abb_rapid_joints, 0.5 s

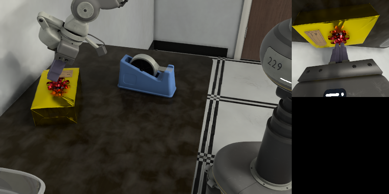R joints 17 80 -10 33 13 37 -5, 785 -268 102, 47 -17 -87, 33 94 0, 4. Torso joints 140. Camera 943 518 576, -41 -70 -59, -86 51 0
MoveAbsJ [16.9,79.8,-9.5,33.2,12.6,37.5,-4.9], vmax, fine, tool0;
g_MoveTo 3.9;
Set_torso [140.2];

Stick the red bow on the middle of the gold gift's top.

MoveAbsJ [16.1,68.5,-8.9,47.8,12.6,34.4,-6.4], vmax, fine, tool0;
g_MoveTo 39.4;
